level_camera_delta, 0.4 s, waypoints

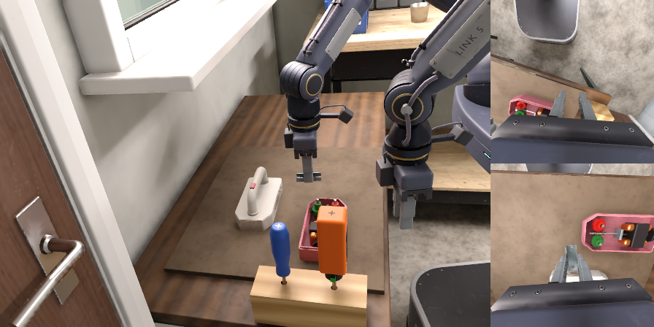R 73 529 816, 0 100 0, -14 0 -99, 19. L 210 491 588, 0 100 0, 0 0 -100, 25. Camera 625, -7 51 86, 99 14 0

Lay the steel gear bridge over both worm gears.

R527502436500514500481 L500500500
